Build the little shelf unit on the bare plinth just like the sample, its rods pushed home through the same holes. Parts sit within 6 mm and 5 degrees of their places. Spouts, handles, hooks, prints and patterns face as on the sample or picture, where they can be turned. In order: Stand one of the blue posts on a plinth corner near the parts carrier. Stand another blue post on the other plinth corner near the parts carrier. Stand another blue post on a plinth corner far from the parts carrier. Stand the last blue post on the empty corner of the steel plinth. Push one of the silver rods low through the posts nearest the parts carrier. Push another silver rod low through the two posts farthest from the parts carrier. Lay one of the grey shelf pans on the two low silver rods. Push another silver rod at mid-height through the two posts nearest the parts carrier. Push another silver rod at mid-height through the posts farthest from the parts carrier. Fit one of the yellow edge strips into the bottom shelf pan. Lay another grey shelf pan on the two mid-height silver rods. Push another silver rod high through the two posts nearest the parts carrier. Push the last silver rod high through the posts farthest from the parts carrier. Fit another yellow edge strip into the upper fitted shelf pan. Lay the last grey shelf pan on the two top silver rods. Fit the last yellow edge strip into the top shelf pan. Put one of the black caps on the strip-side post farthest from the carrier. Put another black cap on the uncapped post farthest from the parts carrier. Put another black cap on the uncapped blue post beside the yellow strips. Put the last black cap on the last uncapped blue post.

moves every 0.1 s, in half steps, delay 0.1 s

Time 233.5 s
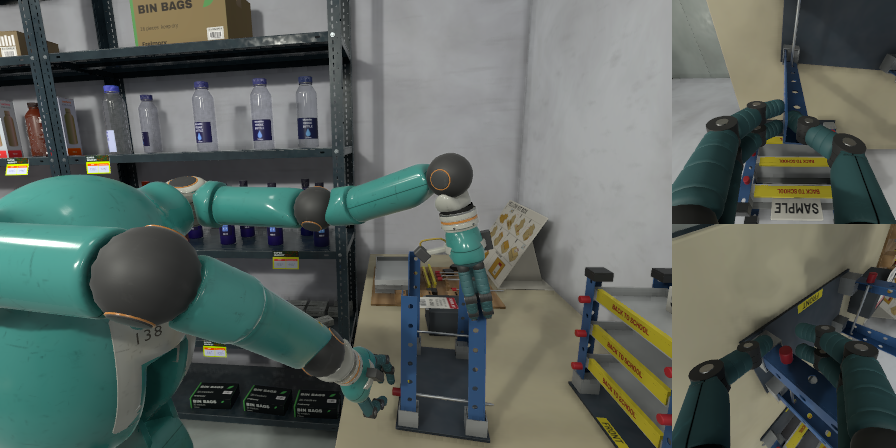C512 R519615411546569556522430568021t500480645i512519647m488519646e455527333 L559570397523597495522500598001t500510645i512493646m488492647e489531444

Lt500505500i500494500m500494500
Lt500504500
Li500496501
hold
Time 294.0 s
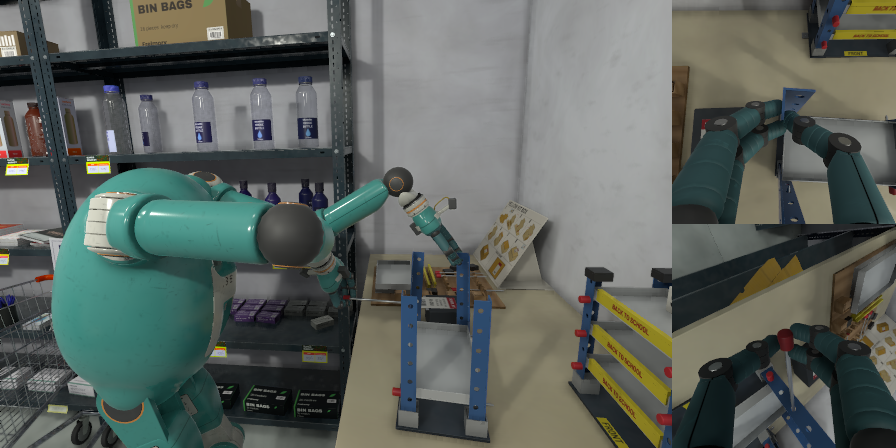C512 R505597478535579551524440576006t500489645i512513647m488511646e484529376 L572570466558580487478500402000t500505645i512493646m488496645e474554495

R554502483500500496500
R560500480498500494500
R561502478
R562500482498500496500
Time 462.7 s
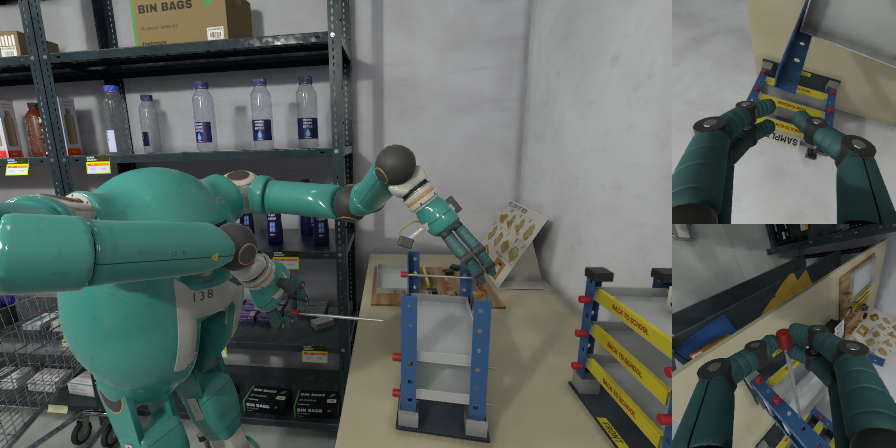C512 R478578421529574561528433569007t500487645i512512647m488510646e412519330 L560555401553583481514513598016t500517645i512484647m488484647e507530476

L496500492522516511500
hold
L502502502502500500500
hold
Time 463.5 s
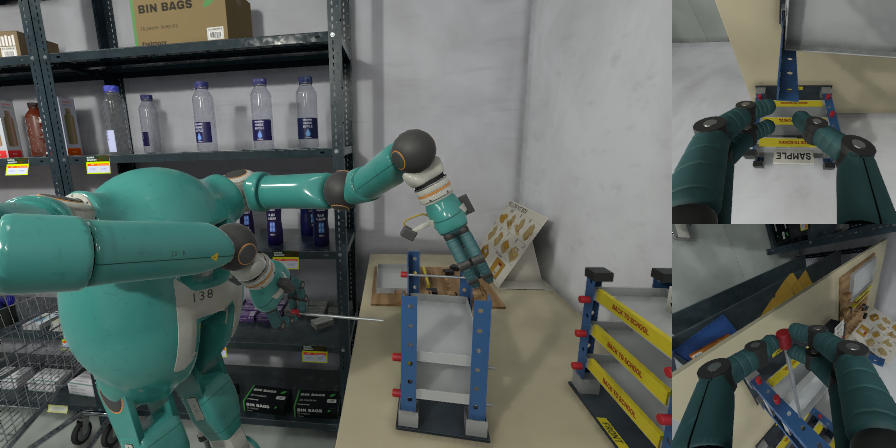C512 R478578421529574561528433569007t500487645i512512647m488510646e412519330 L559557398545588489523500597016t500517645i512484647m488484647e504527470

L502536490
L502536496
L502536498
L502532498
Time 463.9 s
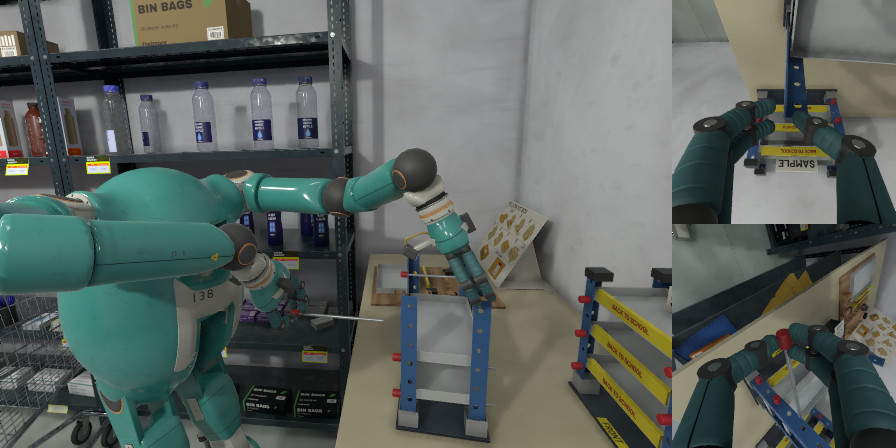C512 R478578421529574561528433569007t500487645i512512647m488510646e412519330 L559564397546588489523500597016t500517645i512484647m488484647e504531470

L500526500
L500516500
hold
hold
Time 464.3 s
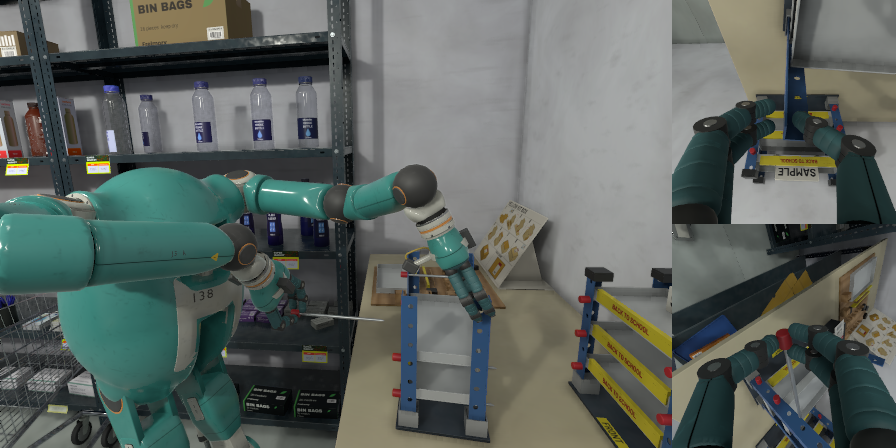C512 R478578421529574561528433569007t500487645i512512647m488510646e412519330 L560569396546588489523501597016t500517645i512484647m488484647e504534470

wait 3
Lt500496500i500505500m500505500
hold
Lt500496500i500505500m500505500
Lt500496500i500506500m500505500
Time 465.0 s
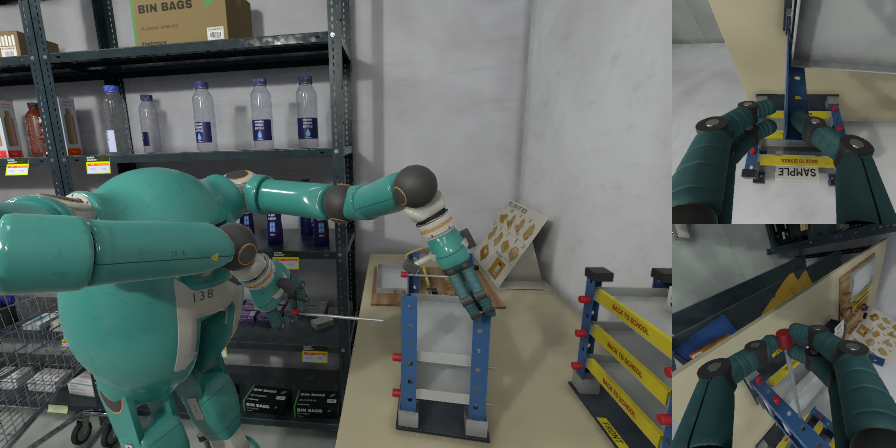C512 R478578421529574561528433569007t500487645i512512647m488510646e412519330 L560569396546588489523501597009t500514645i512487647m488488647e504534470

Lt500496500i500505500m500505500
Lt500496500i500505500m500505500
Lt500496501i500505500m500505500
Lt500498499i500502499m500502499
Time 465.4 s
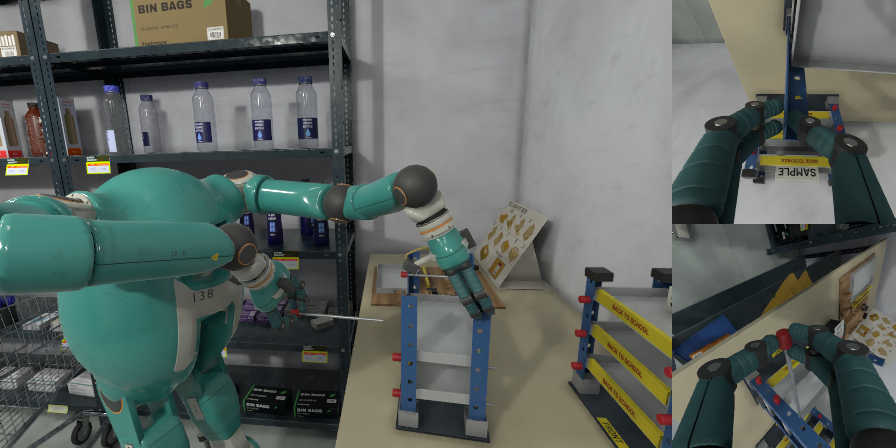C512 R478578421529574561528433569007t500487645i512512647m488510646e412519330 L560569396546588489523501597000t500510645i512493647m488492647e504534470

Lt500489494i500509495m500509495
Rm500494498 Lt500479487i500516491m500516491
Lt500475484i500519489m500519489
Lt500477486i500518490m500518490
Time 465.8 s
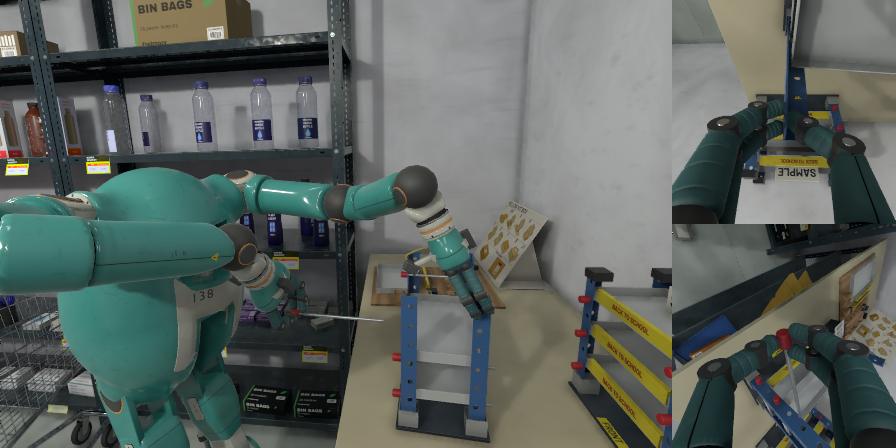C512 R478578421529574561528433569007t500487645i512512647m488510646e412519330 L560569396546588489523501597000t500508644i512495646m488494646e504534470

Lt500477486i500519490m500518490
hold
hold
L498496500
L498494500
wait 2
L490496502
L484500504
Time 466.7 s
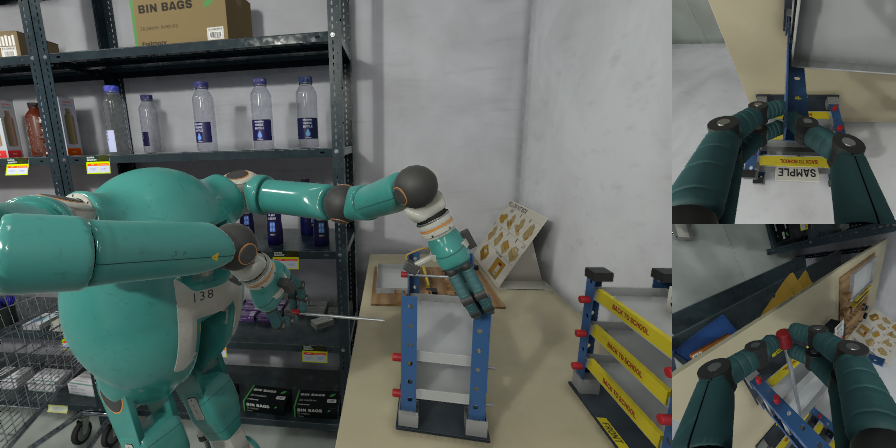C512 R478578421529574561528433569007t500487645i512512647m488510646e412519330 L559569396546588488523501597000t500508644i512495646m488495645e504534471

L484506504
L488510504
L494512502
hold
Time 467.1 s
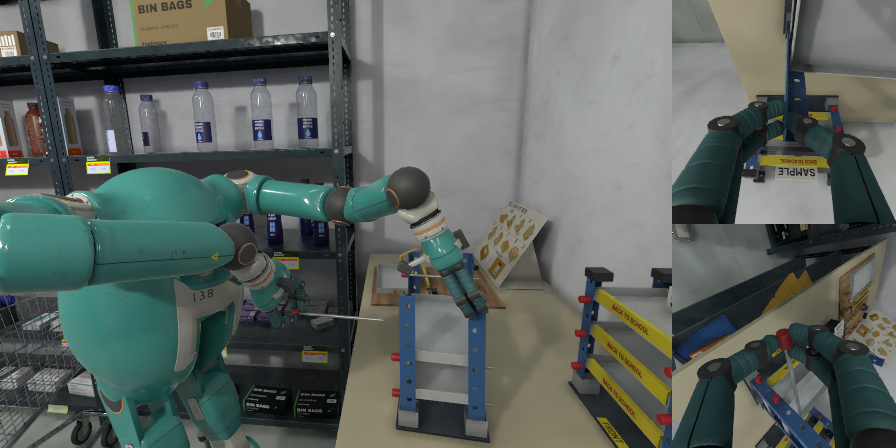C512 R478578421529574561528433569007t500487645i512512647m488510646e412519330 L557569397547587488523501597000t500507644i512495646m488495645e505535472

hold
hold
R512498494500498498500
R524496489
R530494487
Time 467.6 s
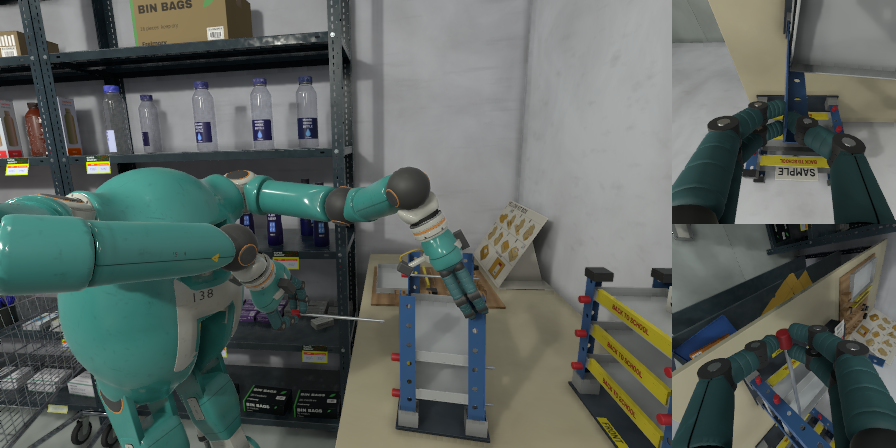C512 R480578420528574561527433569007t500487645i512512647m488510646e413520330 L557569397547587488523501597000t500507644i512495646m488495645e505535472

R530496487
R526500491502498498500
R522502495
R522500495500500500500
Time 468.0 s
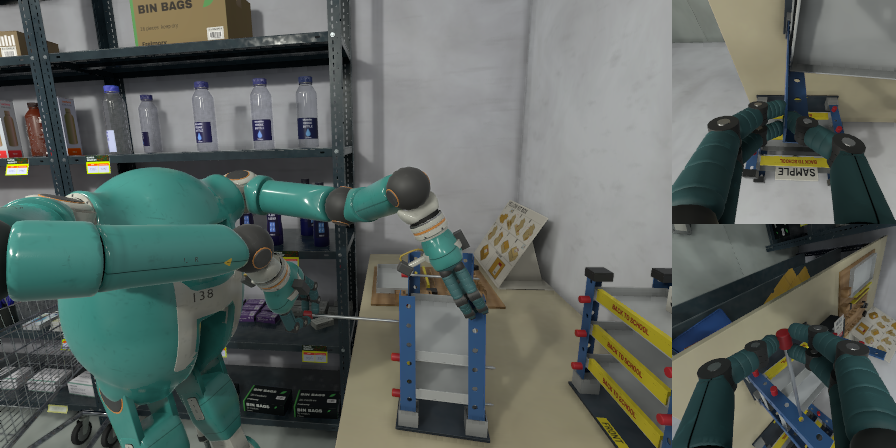C512 R486578418528573562526432569007t500487645i512512647m488510646e415523331 L557569397547587488523501597000t500507644i512495646m488495645e505535472

R522498495
R522496495 L494510502502500502500
R522494493t500513495i500487495m500492497
R518496494t500514494i500486494m500492497
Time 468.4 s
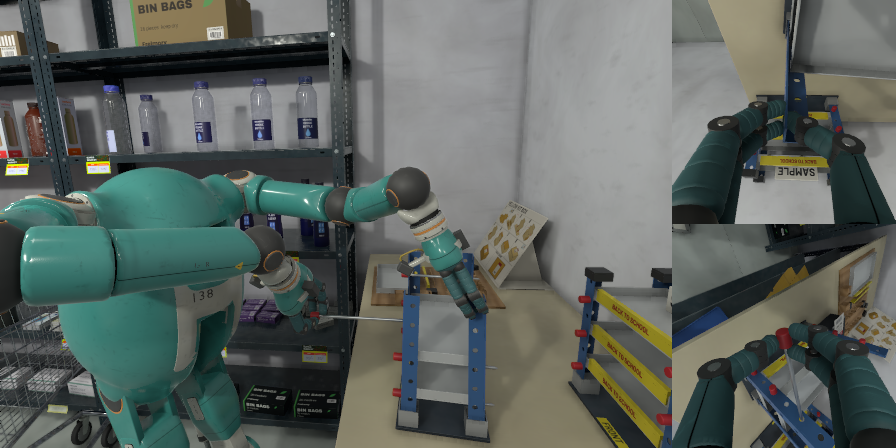C512 R489578418527574562527433569006t500488645i512512647m488509646e417523332 L557569397547587488523501597000t500507644i512495646m488495645e505535472

Rt500508497i500493498m500492497
Rt500508497i500493498m500492497
Rt500497504i500501503m500500502
Ri500500502m500500502
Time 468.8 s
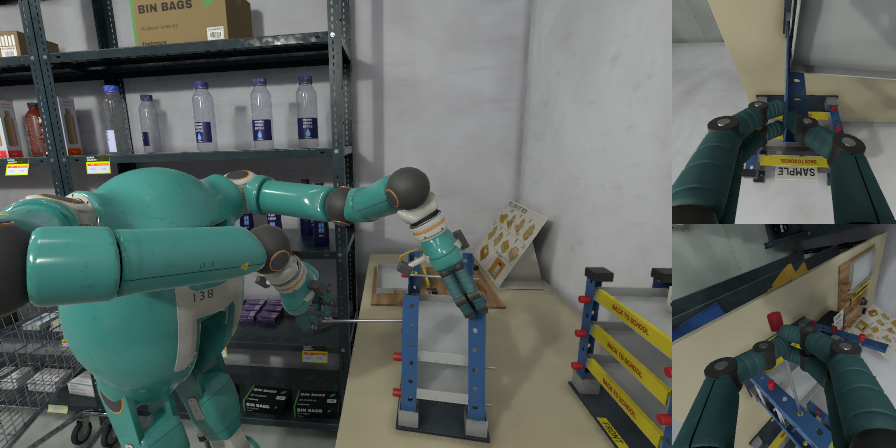C512 R491578417528574562527432569000t500497642i512504644m488504644e418524332 L557569397547587488523501597000t500507644i512495646m488495645e505535472

R500498500t500496502i500502501m500502501
Rt500505498i500494498m500495498
R500500500t500513494i500489495m500489495 L500500500500500500500
Rt500515492i500487494m500487494
Rm500489495
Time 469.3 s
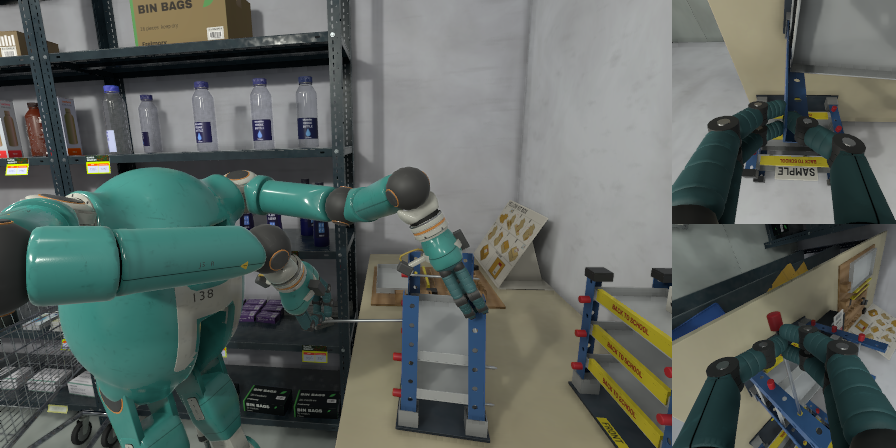C512 R491578417528574562527432569000t500497644i512503646m488503645e418524332 L558569397547587488523501597000t500508644i512495646m488495645e505535472

hold
Ri500490495
Rt500510494i500491496m500491496
Rt500501497i500500498m500500498
Rt500488501i500512501m500512501
